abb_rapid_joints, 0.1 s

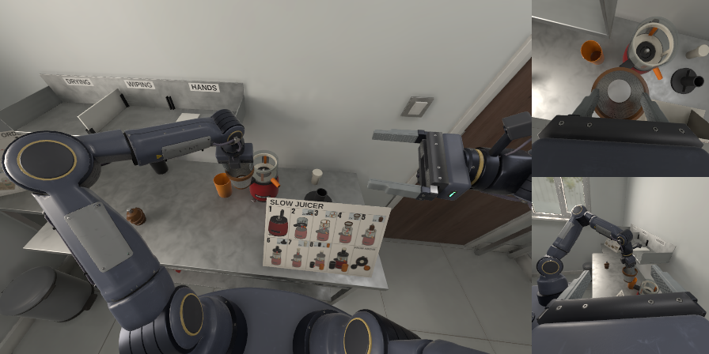R joints 15 -12 -6 109 60 89 66, 342 -175 1347, 26 95 -16, 95 -23 19, 110. L joints 23 34 55 96 120 -68 57, 520 153 1106, 31 2 -95, 13 -99 2, 75. Torso joints 587. Base. Head 6 48. Camera 50 8 1598, 66 7 -75, 10 -99 0
T_ROB_R: MoveAbsJ [14.6,-12.2,-6.1,108.6,59.9,89.4,65.7], vmax, fine, tool0;
T_ROB_R: g_MoveTo 110.0;
T_ROB_L: MoveAbsJ [22.6,34.0,55.0,96.4,119.8,-68.2,56.9], vmax, fine, tool0;
T_ROB_L: g_MoveTo 75.4;
Set_torso [586.8];
Set_base [0.0,0.0,0.0];
Set_head [6.0,48.4];

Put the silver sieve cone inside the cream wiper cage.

T_ROB_R: MoveAbsJ [14.6,-12.3,-6.1,108.6,59.9,89.4,65.7], vmax, fine, tool0;
T_ROB_L: MoveAbsJ [14.6,39.9,53.5,85.7,118.4,-73.2,53.5], vmax, fine, tool0;
T_ROB_L: g_MoveTo 82.1;
Set_base [0.1,0.0,0.0];
